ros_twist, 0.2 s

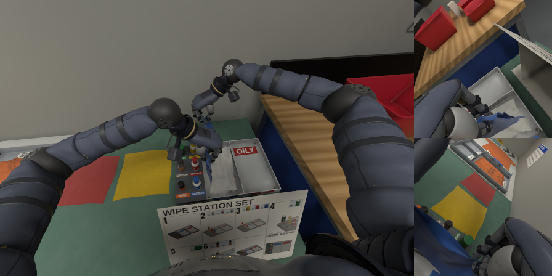R 570 -56 263, 0 0 -100, 1 100 0, 0, tips 15 32 125, 22 47 125, 4 46 125, -13 47 122, -28 49 109. L 388 -56 262, 0 0 -100, 0 100 0, 0, tips 16 -38 124, 22 -52 126, 4 -51 125, -13 -48 122, -27 -49 110. Base. Head -8 50. Camera 126 -12 687, 64 -9 -77, -14 -99 0

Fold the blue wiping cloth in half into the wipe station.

right_twist: {linear: {x: -0.001, y: 0.002, z: 0.000}, angular: {x: 0.00, y: 0.00, z: 0.00}}
right_gripper: {position: 0.000}
right_thumb: {thumb_x: 0.000, thumb_y: 0.000, thumb_z: 0.000}
right_index: {index_x: 0.000, index_y: 0.000, index_z: 0.000}
right_middle: {middle_x: 0.000, middle_y: 0.000, middle_z: 0.000}
right_ring: {ring_x: 0.000, ring_y: 0.000, ring_z: 0.000}
right_little: {little_x: 0.000, little_y: 0.000, little_z: 0.000}
left_twist: {linear: {x: 0.000, y: 0.003, z: 0.000}, angular: {x: 0.00, y: 0.00, z: 0.00}}
left_gripper: {position: 0.000}
left_thumb: {thumb_x: 0.000, thumb_y: 0.000, thumb_z: 0.000}
left_index: {index_x: 0.000, index_y: 0.000, index_z: 0.000}
left_middle: {middle_x: 0.000, middle_y: 0.000, middle_z: 0.000}
left_ring: {ring_x: 0.000, ring_y: 0.000, ring_z: 0.000}
left_little: {little_x: 0.000, little_y: 0.000, little_z: 0.000}
cmd_vel: {linear: {x: 0.000, y: 0.000}, angular: {z: 0.00}}
head: {pan: 0.00, tilt: 0.00}
